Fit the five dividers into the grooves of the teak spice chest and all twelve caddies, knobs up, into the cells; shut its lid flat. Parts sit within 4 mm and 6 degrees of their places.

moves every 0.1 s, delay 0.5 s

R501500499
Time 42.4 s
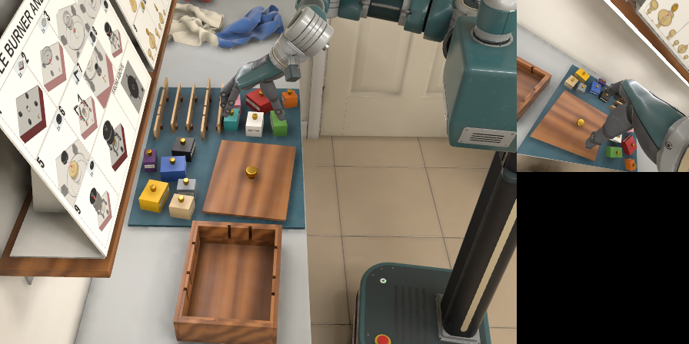C545 R497701499500600500401500515096t515488623i521606624m504606625r487607622l472604602e538674575

hold
Ri501500500r500489501l500498501
Ri502500500m501500500r500458494l502476507
Rm502500500r502436467l506446496
Rm502500500r503447447l507438468
Ri501500500r502476454l504461454
Rr501496475l502487462
Rl500501484
Ri500498501r500500496l501500495
R501499499t500506501i500491501m500494500l501500497
R501498499t500511501i500486501m500488500e501494502
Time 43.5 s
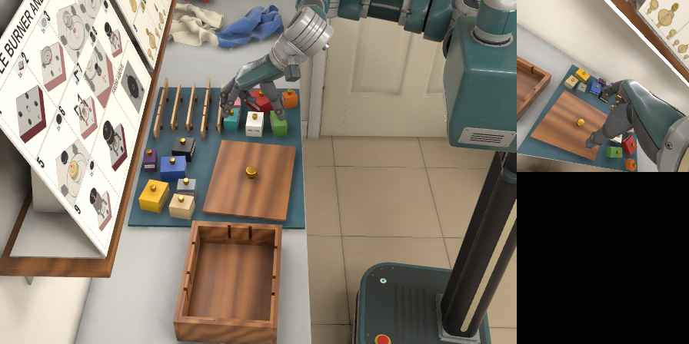C545 R498701499500600500401500515096t515488623i523606624m506606625r489543592l477552599e538674575

Rt500511501i500488500m500488500l500500499e501492501
R501498499t500512500i500490499m500488500
Rt500513500i500489500m500488500
Rt500513500i500488500m500488500
Rt500513500i500487500m500488500
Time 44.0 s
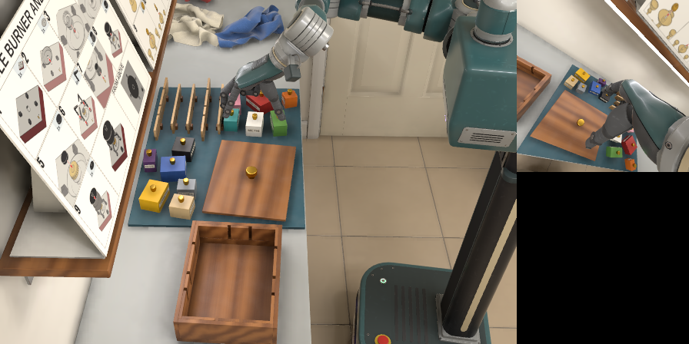C545 R497701499500600500401500515096t515489623i524602625m506605625r490540566l479539561e538674575

Rt500511500i500488500m500488500
Rt500510500i500488500m500488500
R502500498t500509500i500488500m500488500
R502500497t500509500i500495500m500489500
Rt500510500i500495500m500495500
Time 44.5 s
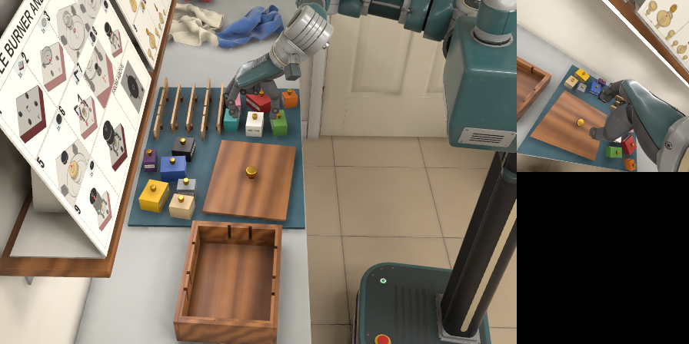C545 R497701499500600500401500515057t515510624i523580625m506584625r490540566l479539560e538672576

Rt500503500i500498500m500496500
Rt500504500
Rt500502499i500498499m500497499
R501499499t500502500i501500500m500499500
R501494499t500503499i500498499m500498499e500495500
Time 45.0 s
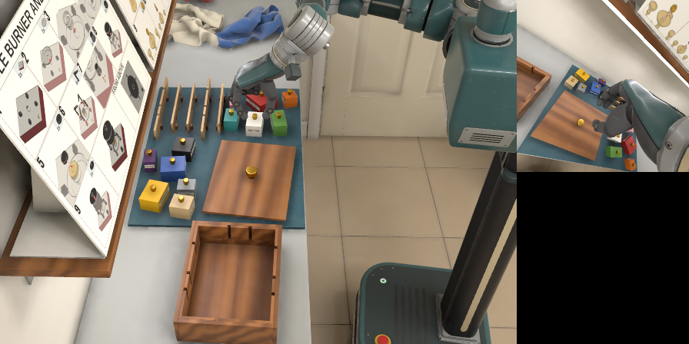C545 R498701499500600500401500515027t515524624i524565625m506567626r490540566l479539560e538672575

R501487499t501508498i499496499m500496498r500500498l500500498e500487500
R501478499t500501500i499500500m500499500r500500501l501500500e500479500
R501473499t500498501i500502501m500502501r500500501e500475500
R501470499e500474499
R501474498e500476499
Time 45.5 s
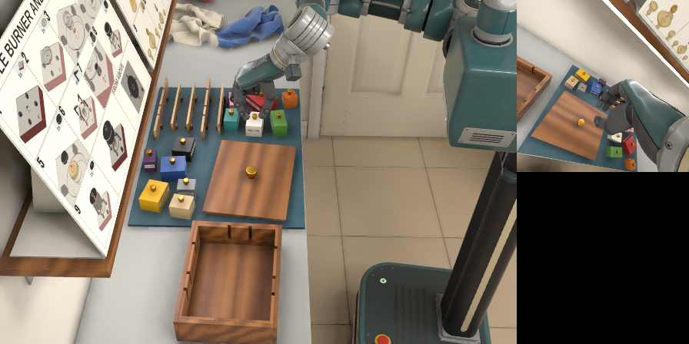C545 R498700499500600500401500515017t515530624i524562625m506563625r490540566l479539560e538672575

R501479498e500479500
R501480499e500480500
R501480499e500481500
R501481499e500482500
R501487499e499485500
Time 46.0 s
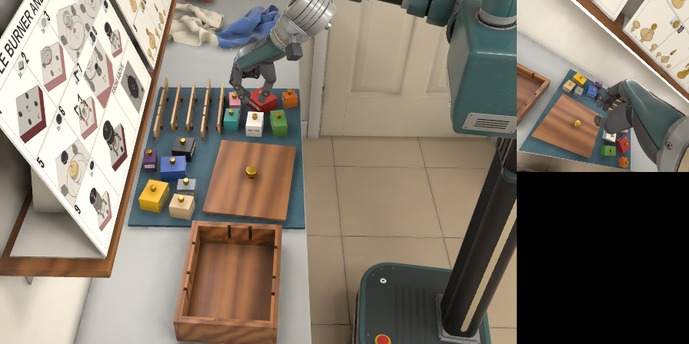C545 R498688499500600500401500515017t515531624i524562625m506563625r490540566l479539560e538660575

R501494499
hold
hold
hold
hold
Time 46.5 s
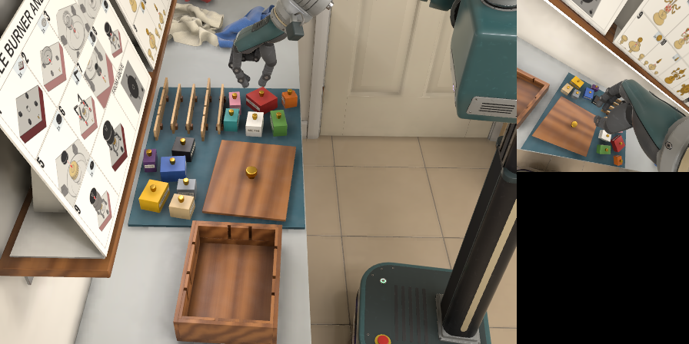C545 R498678499500600500401500515017t515531624i524563625m506563625r490540566l479539560e538650575

hold
R502500498
R502502497498501499500
R504505496494502497500e502500506
R505508495491503495500e503499509
R508510493487504493500e504499512
R510512491484506490500e504501512
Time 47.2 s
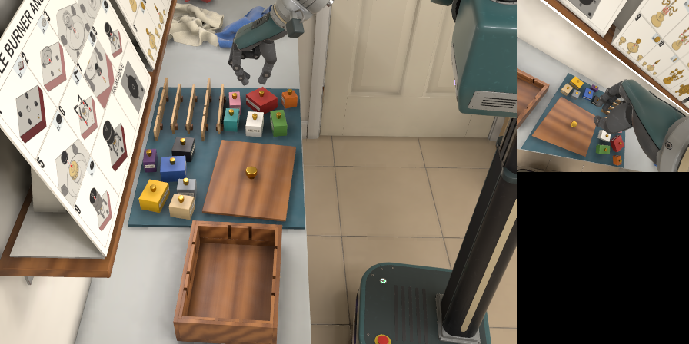C545 R498678499500600500401500515017t515531624i524563625m506563625r490540566l479539560e538650575

R513514490480509487500e506501516
R516514489477512483500e508500520
R518511489473516480500e509502521
R519508488471520477500e511501524
R519504488469524473500e513501526
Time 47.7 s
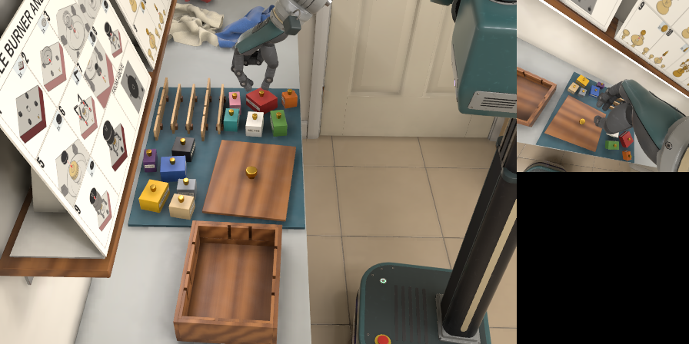C545 R500682496507599485402510519017t515531624i524563625m506563625r490540566l479539560e540650579

R517498489467528469500e514500525
R513491491466532464500e516501527
R506486495465537460500e518502528
R498481501464541456500e521503530
R489478508463544452500e523502530
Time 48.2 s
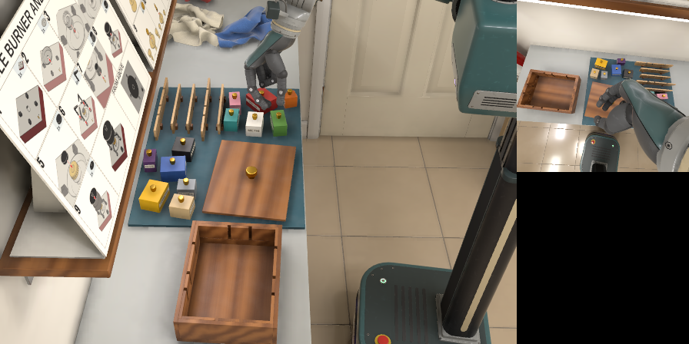C545 R509687489526576441419551530017t515531624i524563625m506563625r490540566l479539560e545650590

R479477517463546449500e524505529
R469480528462548446500e527505530
R463486539461549444500e527505527
R459494552460550444500e529504526
R458503563459550445500e530505525
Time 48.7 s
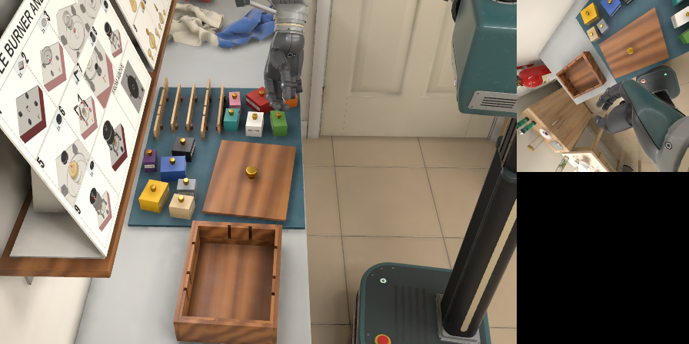C545 R511679486503512401488599512017t515531624i524563625m506563625r490540566l479539560e554650604

R462514572457550446500
R468525579457550448500
R478535583457551451500
R489541584458551455500e530505517
R502547582460551459500e531504516
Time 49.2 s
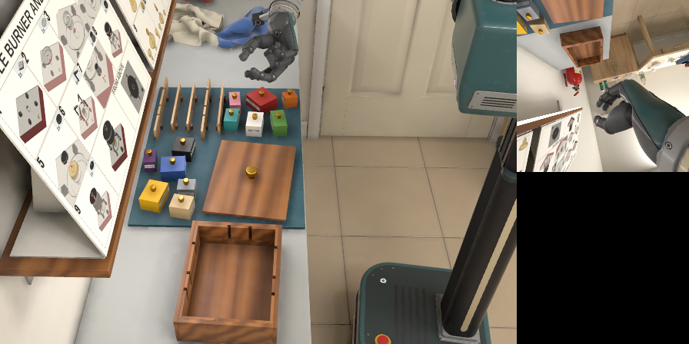C545 R491671506421490439547555431017t515531624i524563625m506563625r490540566l479539560e568651617

R513549579463550464500e530504514
R523550572466548468500
R530547564469546471500
R535545555473543474500
R538540546478540478500
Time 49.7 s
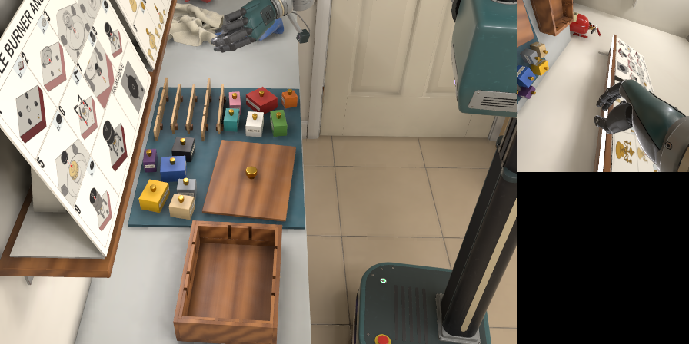C545 R478686545410543502485474405017t515531624i524563625m506563625r490540566l479539560e580653625

R538534538482536481500
R536528529486531484500
R532523522489525487500
R527518515492520490500
R519511510495514493500
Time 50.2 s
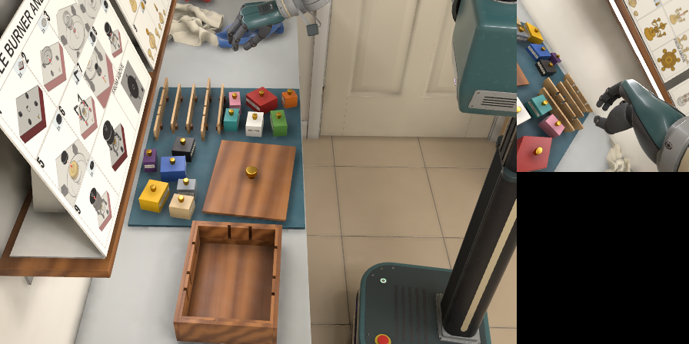C545 R493715584464592515408467481017t515531624i524563625m506563625r490540566l479539560e597657632

R511506505497508496500
R505502502499503498500
R502500500500501499500
hold
hold
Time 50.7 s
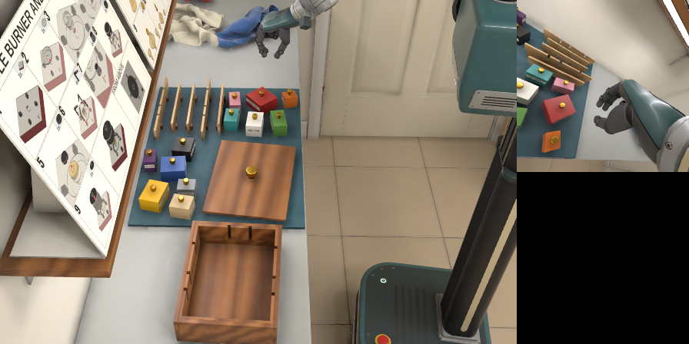C545 R510728597491600503405491531017t515531624i524563625m506563625r490540566l479539560e604659633

hold
hold
hold
R500498499
hold
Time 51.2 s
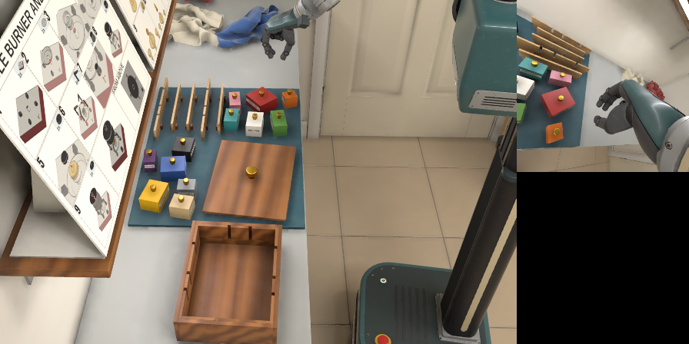C545 R512729598494600502407494536017t515531624i524563625m506563625r490540566l479539560e604659633

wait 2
B501501503
B503502515
R501500498 B507505533
B510508551
B513511564
B514512571
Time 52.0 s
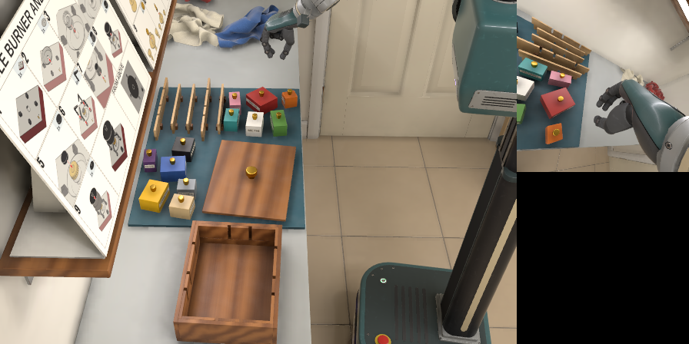C545 R511729598494600502407494536017t515531624i524563625m506563625r490540566l479539560e604659633

B514512571
B513511565
B511509553
B507506537
B503503518
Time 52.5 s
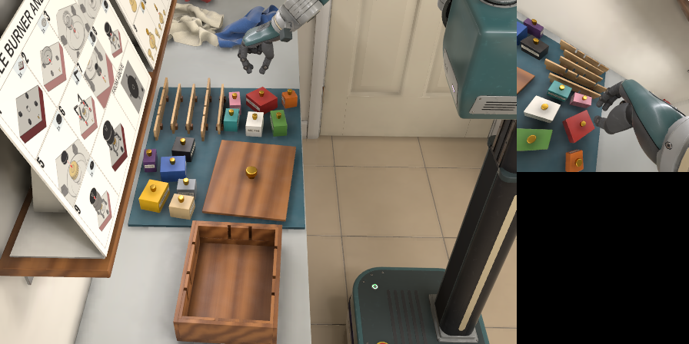C545 R492729573494600501402494519017t515531624i524563625m506563625r490540566l479539560e577659624

hold
hold
hold
hold
hold
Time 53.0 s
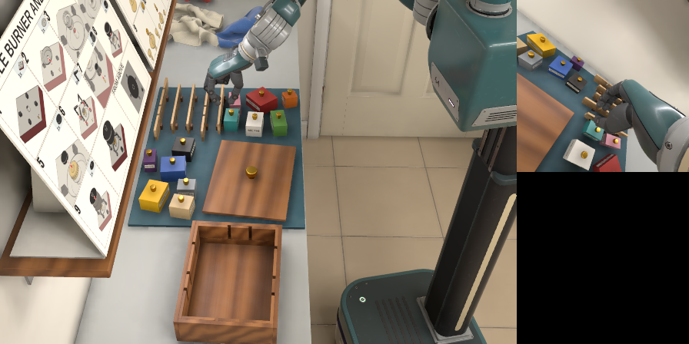C545 R478729546494600500400494503017t515531624i524563625m506563625r490540566l479539560e555659612

hold
hold
hold
R497503509
R491507521
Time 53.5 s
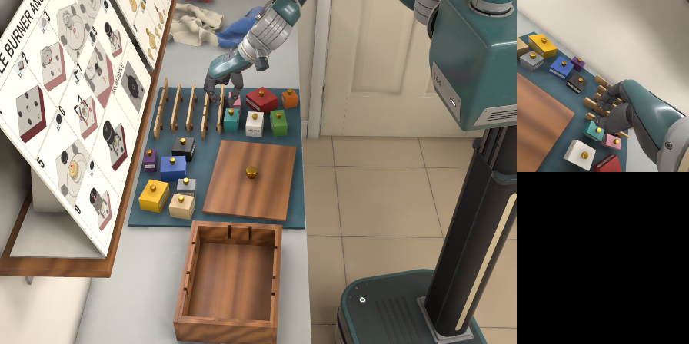C545 R478729546494600500400494503017t515531624i524563625m506563625r490540566l479539560e554659611

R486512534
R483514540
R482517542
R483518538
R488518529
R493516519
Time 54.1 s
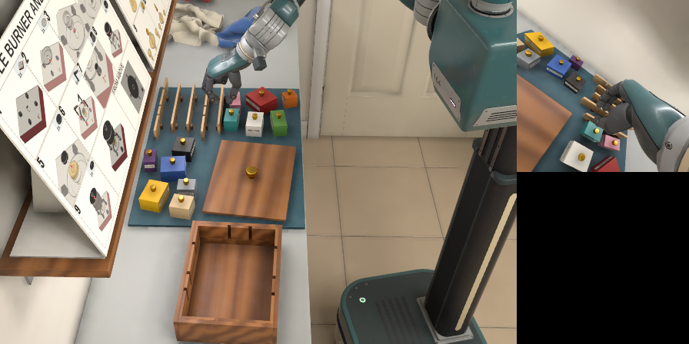C545 R475731552494600500400494503017t515531624i524563625m506563625r490540566l479539560e556660612

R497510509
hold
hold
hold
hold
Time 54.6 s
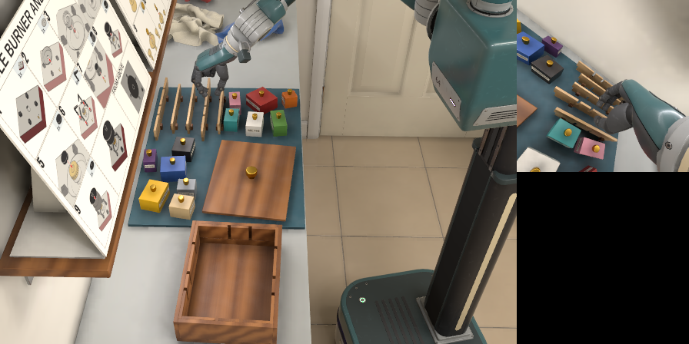C545 R468739569494600500400494503017t515531624i524563625m506563625r490540566l479539560e559661613

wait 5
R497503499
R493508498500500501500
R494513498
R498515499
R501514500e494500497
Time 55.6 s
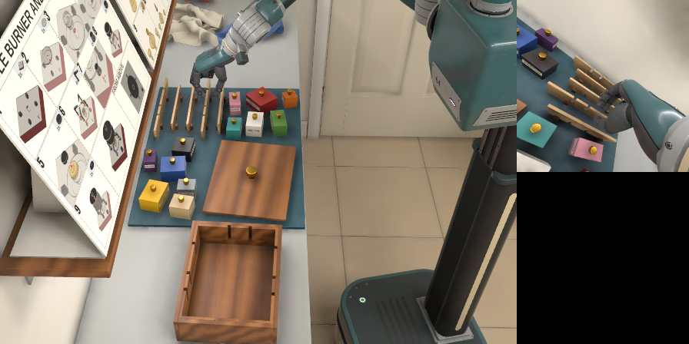C545 R466742572494600500400494503017t515531624i524563625m506563625r490540566l479539560e558662613

R502511499e495501497
R501505499
hold
hold
hold
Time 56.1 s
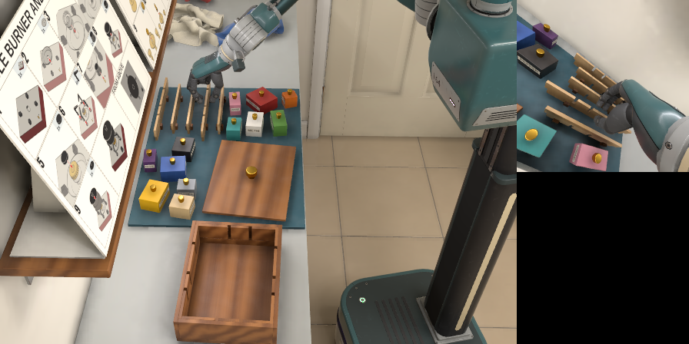C545 R464748572494600500400494503017t515531624i524563625m506563625r490540566l479539560e555663611

Rt500506500i500495500m500495500
hold
Ri500494500m500495500
Rt500505500i500494500m500495500
Rt500505500i500494500m500495500
Ri500497500m500495500
Rt500505498i499496498m500498498
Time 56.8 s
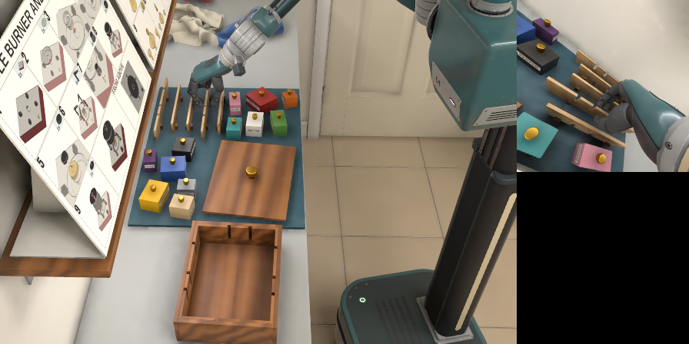C545 R464750572493600500400493503013t515533625i524561626m506561626r490540566l479539560e554663611

Rt501515494i498492496m500494496r500500498l500500498
Rt502524490i497488495m499490494r500500497l500500497
Rt503525489i497487495m499488494
Rr500500497l501500497
Ri497486494r500500497
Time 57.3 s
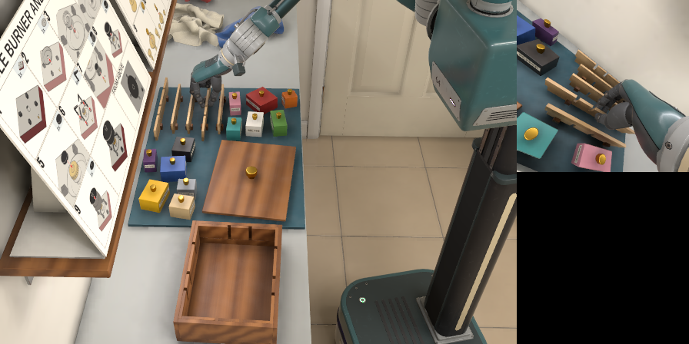C545 R464749572493600500400493503003t515537625i524555626m506555626r490540566l479539560e554663611

Rl501501498
Rr500500497l500500498
hold
Rr500500498l501498502
hold
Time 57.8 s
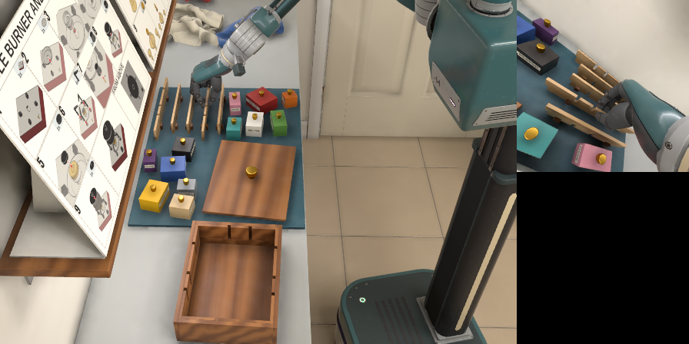C545 R464750572493600500400493503000t515539624i524555626m505555625r490540562l479539556e554663611

hold
Rl502499502
Rl502499502
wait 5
R501496499
R501491499
R501485499
R502480498
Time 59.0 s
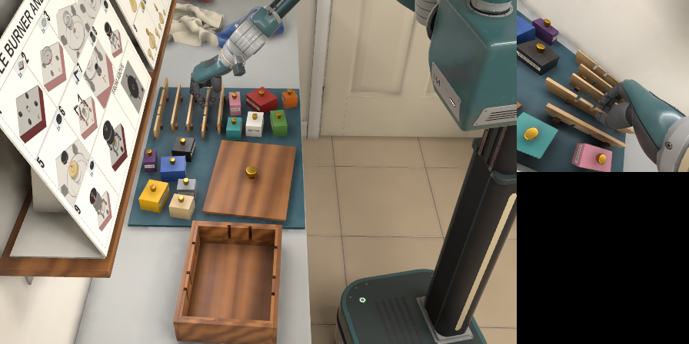C545 R464750572493600500400493503000t515539624i524554626m505555625r490540559l481537558e554663611

R503476491
R504473482
R507475467
R510480455
R512487446e479498488
R512493443
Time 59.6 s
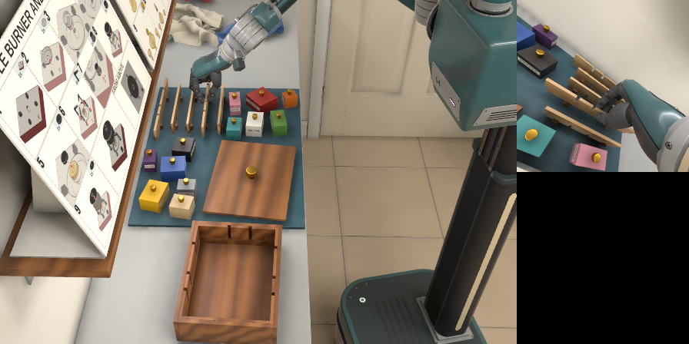C545 R464745571493600500400493503000t515539624i524554626m505555625r490540559l481537558e556662612

R512496442
R513498441500501500500
R513497442e467505472
R513497442e467503470
R513497442e467504466
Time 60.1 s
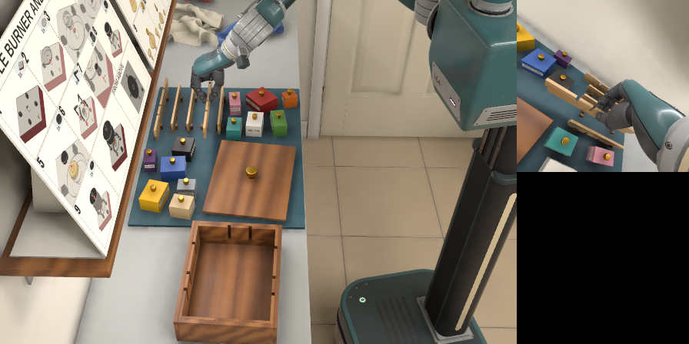C545 R468734555493600500400493503000t515539624i524554626m505555625r490540559l481537558e552661610

R514498442e468505463
R513497442500501500500e468505457
R513497442e470505454
R513498442e473507452
R514498442e476507449
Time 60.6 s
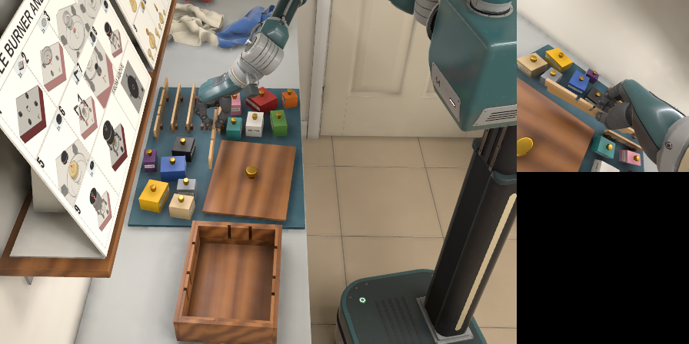C545 R474733523493600500400493504000t515539624i524554626m505555625r490540559l481537558e533663594

R513497442e479506447
R513496442500501500500e483507447
R513497442e487508446
R513497442e490505444
R513498442500500501500e494506442
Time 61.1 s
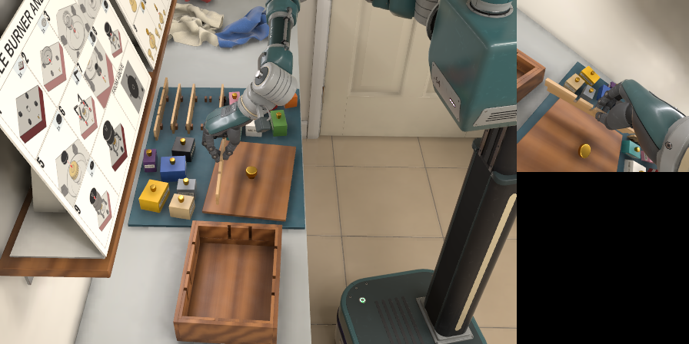C545 R480732494493600500400493505000t515539624i524554626m505555625r490540559l481537558e518666571

R513497442e498506442
R513498442e502506442
R513497443e505502444
R512499449500501500500
R511501455
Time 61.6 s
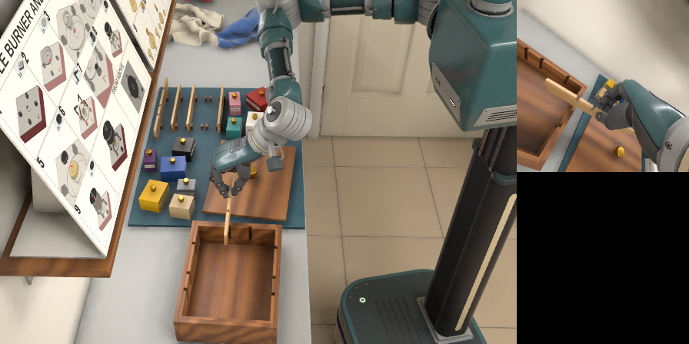C545 R485731468494600500400494506000t515539624i524554626m505555625r490540559l481537558e512668549

R508506468e510513470
R506509479e509518482
R502507491e506516492
Re502506499
hold
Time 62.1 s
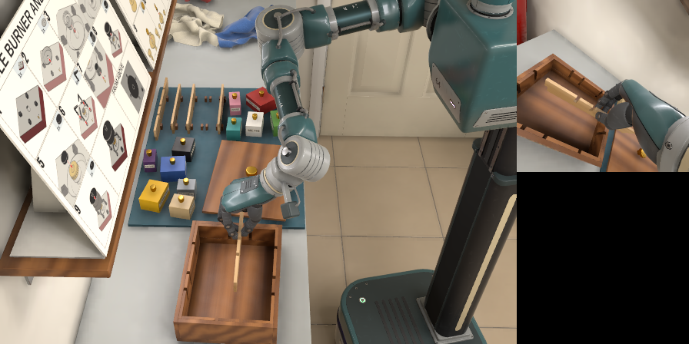C545 R491730438493600501400493507000t515539624i524554626m505555625r490540559l481537558e514671516

hold
hold
hold
hold
R502500501
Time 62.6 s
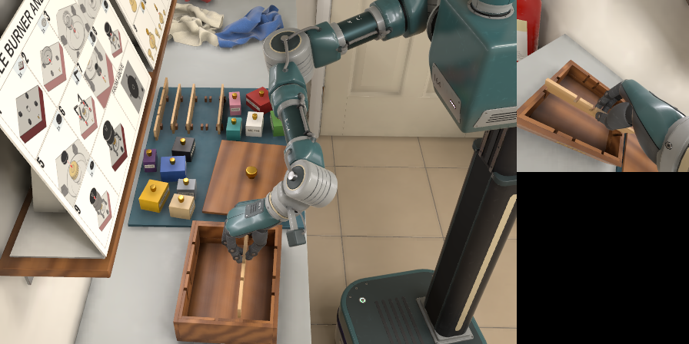C545 R493733430493600501400493507000t515539624i524554626m505555625r490540559l481537558e516676511

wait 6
R501501500499500499500
R502502500498501497500e501509504
R502503501498501496500
R502503501e503514504
R501503500
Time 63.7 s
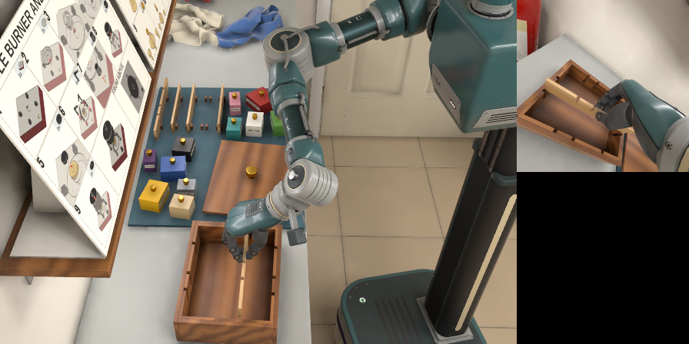C545 R493733430493600500400493507000t515539624i524554626m505555625r490540559l481537558e516676511

R502505500
R501505500
R501506500
R501506500
R501506500
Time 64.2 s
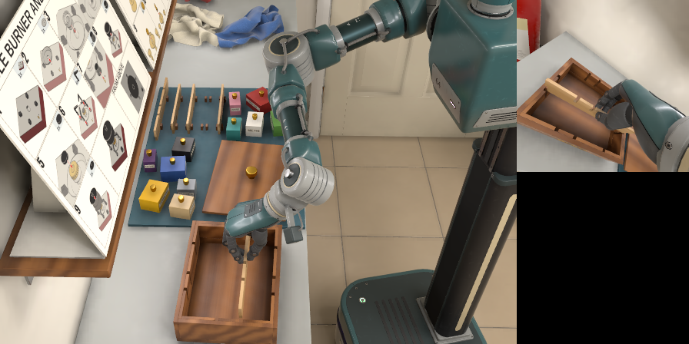C545 R494735430498600498400498508000t515539624i524554626m505555625r490540559l481537558e517681513

R501506500
R501505500
R502503500
hold
R501501500
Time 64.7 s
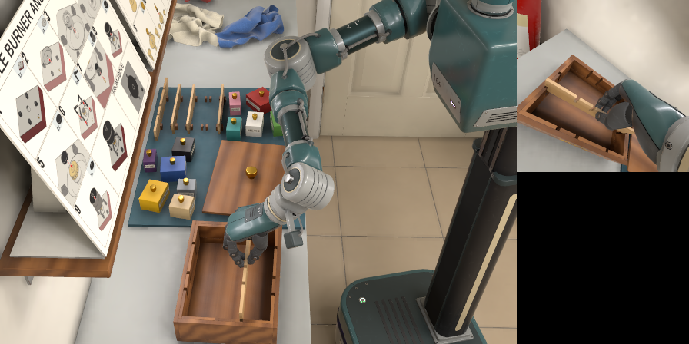C545 R494738430497600498400497508000t515539624i524554626m505555625r490540559l481537558e518682513

R500501500
hold
hold
hold
R501500500
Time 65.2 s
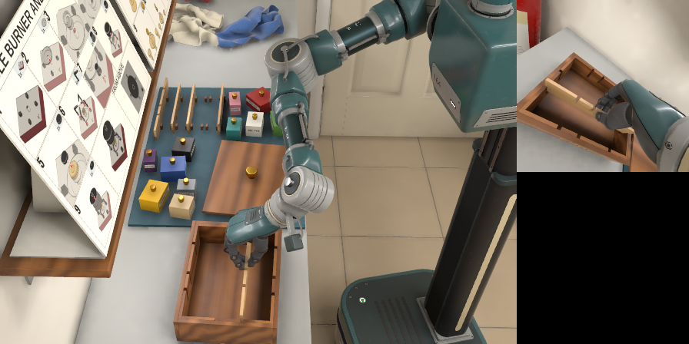C545 R494739430497600498400497508000t515539624i524554626m505555625r490540559l481537558e518683513

R501501500
R501503500
R501504500
R501505500
R501506500e503508501
R501506500e503509501
R501506500e504511501
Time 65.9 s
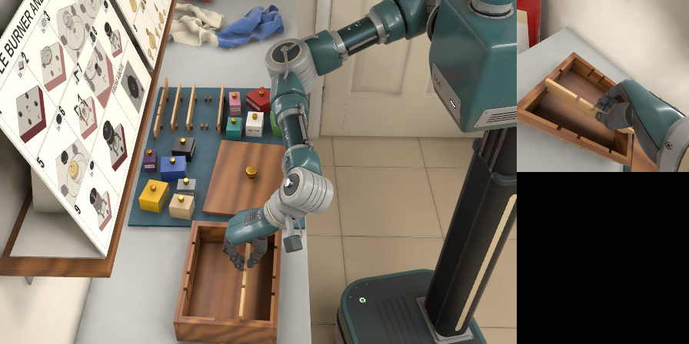C545 R494740430497600498400497508000t515539624i524554626m505555625r490540559l481537558e518684513

R501505500
R502505500
R501504501
R501503501
R501501500
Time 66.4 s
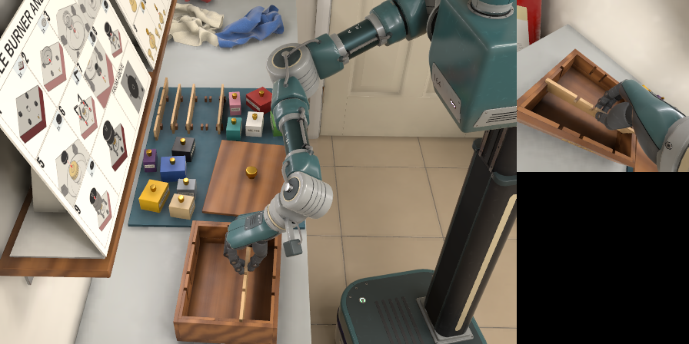C545 R493743430497600498400497508000t515539624i524554626m505555625r490540559l481537558e519687513

R501501498
R501501499
R501500501
R501500501
R501500499
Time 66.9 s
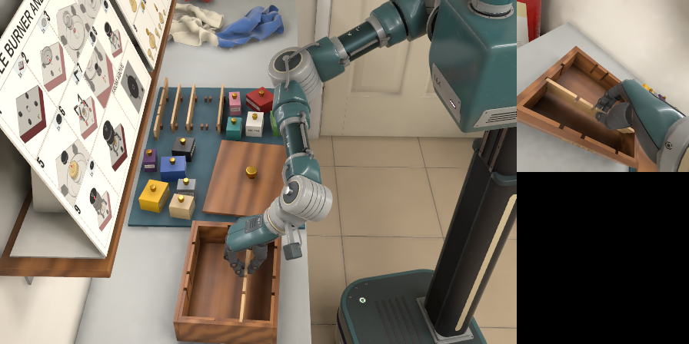C545 R494745430497600498400497508000t515539624i524554626m505555625r490540559l481537558e520689513

R501502499
R501504500
R501506501
R501506500
R501506500
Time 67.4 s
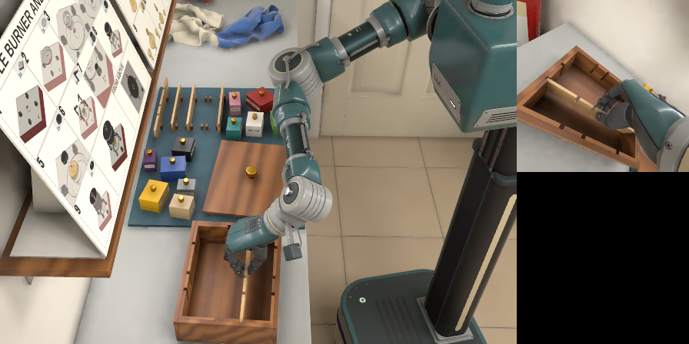C545 R493746430497600498400497508000t515539624i524554626m505555625r490540559l481537558e520689513

R502505500
R502504500
hold
R501501500
hold
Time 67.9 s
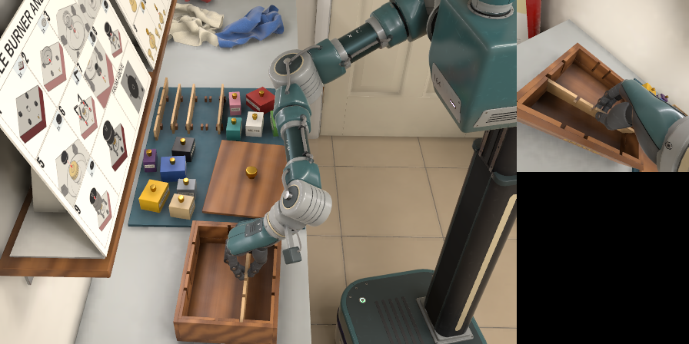C545 R493748430497600498400497508000t515539624i524554626m505555625r490540559l481537558e521690513

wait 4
Rt501512495i498493497m500494497l500499501
R501500500t500501500i500499500m500499500l500500501
R501498500t500499500i500501500m500501500l500501500
R502494500t500499500i500502500m500502500l500501500
R501484500t500499500i500502500m500502500
R500473502t500498500i500503500m500503500l501500500
R496468512t500494500i500507500m500506500r500500502l500501501
R490472525i500506500m500505500r500499503
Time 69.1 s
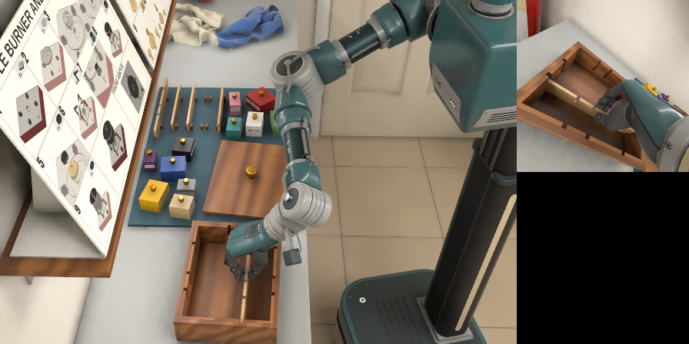C545 R493749430497600498400497508003t515537625i524555626m506556625r490540559l480536558e521691513

R483483540r500501504e487489541
R479493550500499500500i500501500r500501504l500501501e489492550
R478500556m501500500r500501504e493495556
R478501556r500500502e497496555
R478502555500499501500r500500502l500501500e500494554
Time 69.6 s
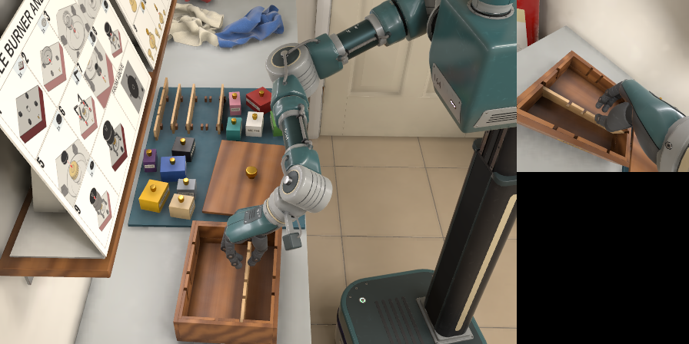C545 R492738435497600498400497508014t515533624i524562626m506562625r490540561l479537559e518686518

R478502554
R478502555
R478502555501500500500
R477501554e511491546
R478501554500499501500e513490543
